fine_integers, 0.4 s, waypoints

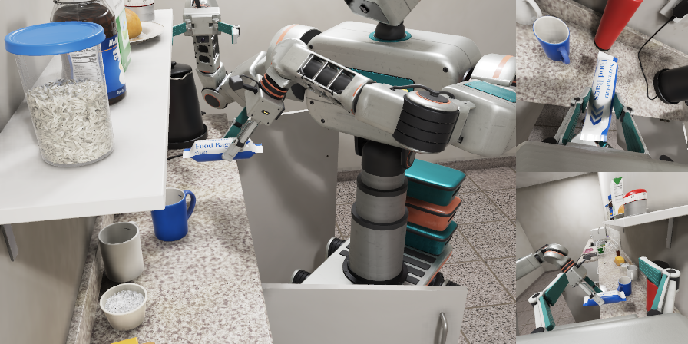R 341 -356 359, 73 68 -7, 68 -73 2, 144. L 415 -222 141, 24 -53 -81, -72 -66 22, 49. Camera 1307 580 711, -69 -55 -47, -61 79 -3
34073,-35559,35880,-18559,-7514,-17459,14391,41498,-22194,14071,24545,-9845,6089,4910

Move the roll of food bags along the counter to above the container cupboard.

34072,-35572,35871,-18548,-7513,-17460,14393,40761,-28420,7520,23539,-11396,5662,4045
